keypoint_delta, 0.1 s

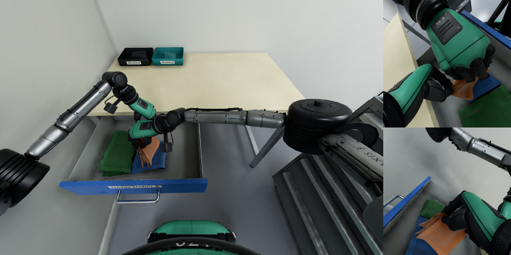R -205 462 284, -33 94 0, -94 -33 0, 3, tips 14 36 124, 21 53 126, 5 54 128, -13 49 122, -27 49 109. L -207 463 385, -31 95 1, -95 -31 0, 2, tips 18 -35 125, 22 -53 126, 6 -52 127, -12 -47 122, -28 -49 109. Base. Head 0 44. Camera 1296, 0 78 63, 100 0 0

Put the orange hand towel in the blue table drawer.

R505508499496499500504502500t506541478i497472486m500481490r501497499l500500500 L505507501504502500495499500t504456476i496526487m499515492l500500500 B500500500 E500500
